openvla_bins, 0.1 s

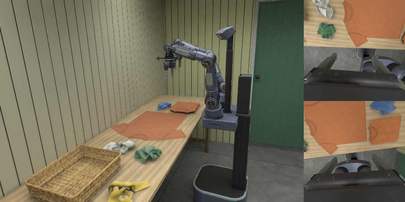R 246 -324 2070, 5 96 28, 45 -27 85, 110. L 139 -189 1698, 5 96 28, 45 -27 85, 110. Base. Camera 1612, -5 -96 -28

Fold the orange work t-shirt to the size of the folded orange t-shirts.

128 128 128 128 128 128 255 128 128 128 128 128 128 255 133 140 130
